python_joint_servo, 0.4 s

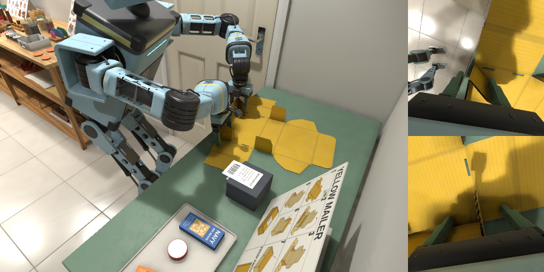R joints 111 19 -107 105 -109 75 -79, 454 -46 16, 15 -3 -99, -17 -98 0, 108. L joints 111 37 -102 107 -101 76 -28, 475 156 39, 3 0 -100, 98 -17 3, 56. Torso joints 403. Base. Camera 626 -886 715, -23 74 -64, 96 29 0
right.servo_j([1.944, 0.326, -1.869, 1.830, -1.910, 1.305, -1.379])
right.gripper.move(0.108)
left.servo_j([1.940, 0.645, -1.774, 1.862, -1.759, 1.334, -0.493])
left.gripper.move(0.056)
torso.move(0.403)
base.move(0.000, 0.000, 0.000)

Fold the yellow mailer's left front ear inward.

right.servo_j([1.929, 0.319, -1.883, 1.813, -1.919, 1.298, -1.381])
right.gripper.move(0.110)
left.servo_j([1.935, 0.631, -1.772, 1.894, -1.782, 1.331, -0.449])
left.gripper.move(0.009)
